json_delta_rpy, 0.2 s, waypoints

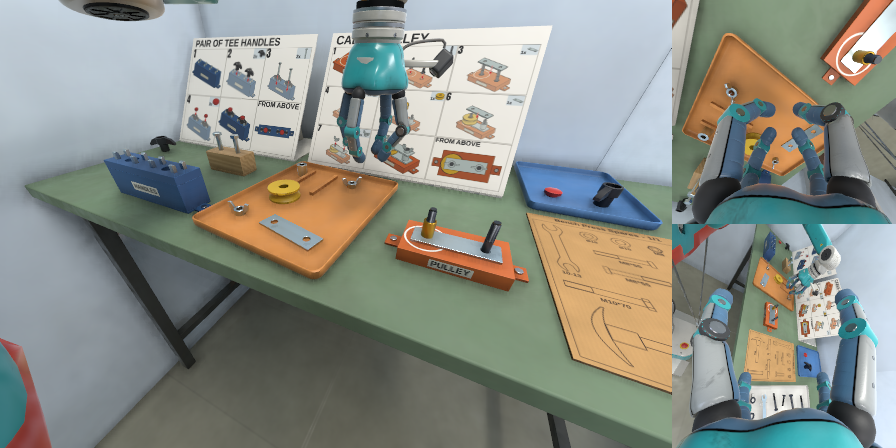R 297 -252 317, 24 88 -40, 97 -24 4, 126, tips 0 -73 123, 72 0 123, 0 72 123, -72 0 123. L 472 219 108, -1 0 -100, -2 -100 0, 31, tips 0 22 123, 22 0 123, 0 -22 124, -22 0 123. Base. Head 35 34. Camera 149 51 222, 68 48 -56, 57 -82 0

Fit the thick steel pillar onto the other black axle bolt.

{"left": {"position": {"x": 15.8, "y": 53.3, "z": -0.4}, "rotation": {"roll": 0.0, "pitch": 0.0, "yaw": 8.5}, "grip": 0.25, "thumb": {"thumb_x": 0.0, "thumb_y": 0.1, "thumb_z": 0.0}, "index": {"index_x": -0.1, "index_y": 0.0, "index_z": 0.0}, "middle": {"middle_x": 0.0, "middle_y": -0.2, "middle_z": 0.0}, "ring": {"ring_x": -0.2, "ring_y": 0.0, "ring_z": 0.0}}}
